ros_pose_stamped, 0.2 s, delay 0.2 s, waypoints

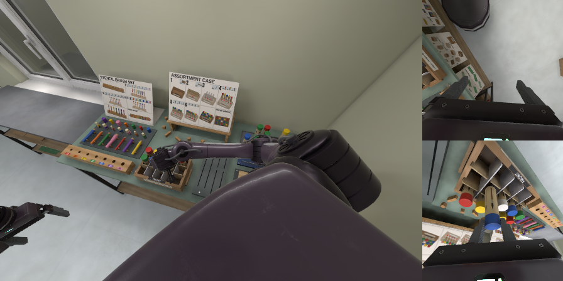R 517 -104 1006, 56 -11 -82, 20 98 0, 34. L 510 343 1067, 0 0 -100, 0 100 0, 110. Base. Head -41 54. Camera 112 -46 1633, 44 -38 -81, -65 -76 0
right_pose: {position: {x: 0.5167, y: -0.1038, z: 1.0062}, orientation: {x: 0.096, y: 0.950, z: -0.030, w: 0.296}}
right_gripper: {position: 0.0343}
left_pose: {position: {x: 0.5102, y: 0.3434, z: 1.0674}, orientation: {x: 0.000, y: -1.000, z: 0.001, w: 0.001}}
left_gripper: {position: 0.1100}
base: {forward: 0.0000, left: 0.0000, turn_left: 0.000}
head: {pan: -0.711, tilt: 0.948}

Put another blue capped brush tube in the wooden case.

right_pose: {position: {x: 0.5158, y: -0.1049, z: 0.9293}, orientation: {x: 0.093, y: 0.951, z: -0.032, w: 0.294}}
right_gripper: {position: 0.0306}
left_pose: {position: {x: 0.5101, y: 0.3440, z: 1.0669}, orientation: {x: 0.000, y: -1.000, z: 0.001, w: 0.001}}
base: {forward: 0.0004, left: 0.0006, turn_left: 0.000}
